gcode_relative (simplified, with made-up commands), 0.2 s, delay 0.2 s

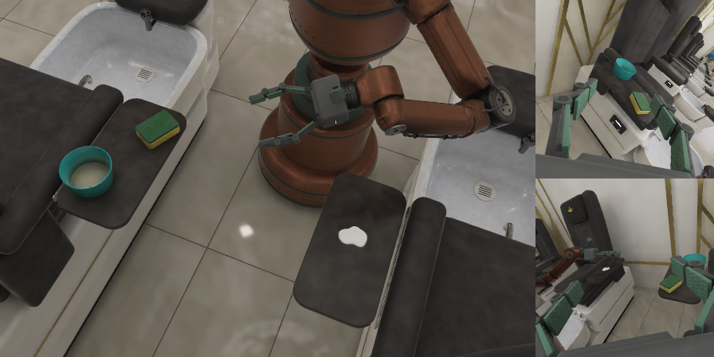R 480 -41 338, 17 97 -15, 98 -18 -3, 138. L 498 436 190, 93 -23 -28, -15 -95 27, 93. Camera 799 1045 1056, -25 -46 -85, -92 40 5

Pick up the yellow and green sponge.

T1 G91 G1 X0.0 Y0.1 Z0.0
T2 G91 G1 X25.7 Y-24.4 Z-15.5 A2.6 B5.4 C4.0 S93.1
